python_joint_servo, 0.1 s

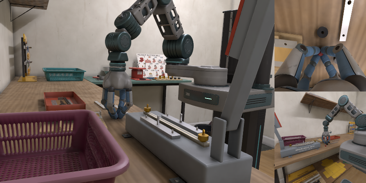R joints 70 -84 33 109 0 38 -113, 484 -66 18, 0 0 -100, -59 80 0, 9, tips 0 -14 157, 15 0 157, 0 14 158, -13 0 157. Torso joints 533. Camera 871 664 230, -54 -83 -15, -84 54 3
arm.servo_j([1.217, -1.458, 0.580, 1.902, 0.001, 0.660, -1.965])
arm.gripper.move(0.009)
arm.move_thumb(0.000, -0.014, 0.157)
arm.move_index(0.015, 0.000, 0.157)
arm.move_middle(0.000, 0.014, 0.158)
arm.move_ring(-0.013, 0.000, 0.157)
torso.move(0.533)

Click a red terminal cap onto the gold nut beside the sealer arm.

arm.servo_j([1.217, -1.458, 0.579, 1.902, 0.002, 0.661, -1.965])
arm.gripper.move(0.000)
arm.move_thumb(0.000, -0.002, 0.151)
arm.move_index(-0.004, 0.000, 0.146)
arm.move_middle(0.000, -0.006, 0.146)
arm.move_ring(0.006, 0.000, 0.146)
